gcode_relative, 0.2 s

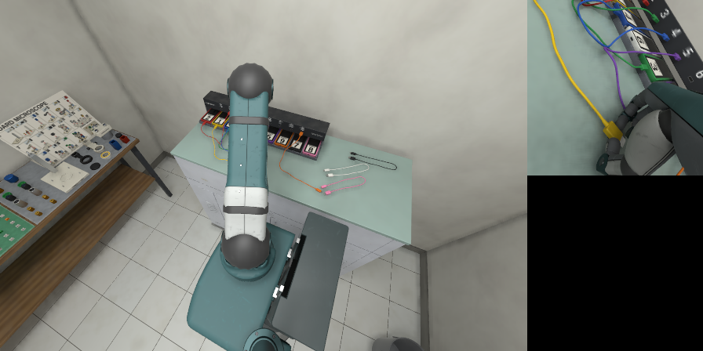R 242 -442 -5, -11 -5 -99, 51 -86 -1, 5, tips 17 33 103, 18 62 104, 6 44 70. Base. Head -66 55. Camera -31 107 784, 23 -52 -82, -91 -41 0

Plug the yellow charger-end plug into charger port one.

G91 G1 X1.6 Y-1.1 Z-0.9 A-0.3 B-0.1 C0.0 S11.9
M100 (thumb) -0.4 -8.9 3.5
M100 (index) -0.8 4.6 3.9
M100 (middle) 0.0 0.0 4.6
